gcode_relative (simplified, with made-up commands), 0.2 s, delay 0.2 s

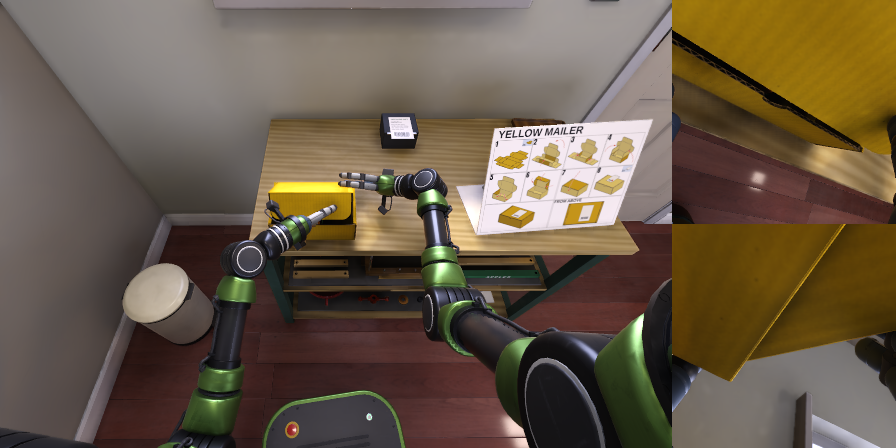R 708 -125 98, 28 96 -3, -58 20 79, 90, tips 0 -54 145, 12 53 147, -12 53 146. L 565 -4 108, 62 -33 -71, 16 -83 53, 126, tips 0 76 145, 12 -74 147, -12 -74 147. Base. Head -8 55. Camera 104 -10 764, 57 -8 -82, -14 -99 0

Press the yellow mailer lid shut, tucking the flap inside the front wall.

T1 G91 G1 X-2.3 Y-1.2 Z-3.1 A-4.2 B-2.9 C0.4 S89.7
T2 G91 G1 X1.7 Y0.8 Z-11.2 A0.7 B-0.5 C-1.1 S126.1
T2 M100 (thumb) 0.0 -1.1 0.6
